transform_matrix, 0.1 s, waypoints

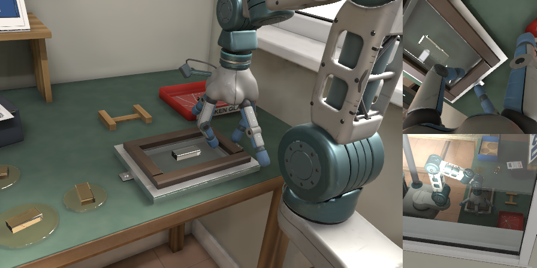R 482 11 834, 0 0 -100, 10 -99 0, 37, tips 0 -28 158, 120 0 142, 0 28 157, -122 0 140. Camera -89 386 1203, 77 -43 -47, -45 -89 8
matrix: 0.995 0.102 0.001 0.482 0.102 -0.995 0.000 0.011 0.001 0.000 -1.000 0.834; gripper: 0.037; thumb: 0.000 -0.028 0.158; index: 0.120 0.000 0.142; middle: 0.000 0.028 0.157; ring: -0.122 0.000 0.140

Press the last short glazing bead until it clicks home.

matrix: 0.995 0.103 0.007 0.482 0.103 -0.995 0.000 0.011 0.007 0.001 -1.000 0.834; gripper: 0.036; index: 0.123 0.000 0.139; ring: -0.124 0.000 0.138
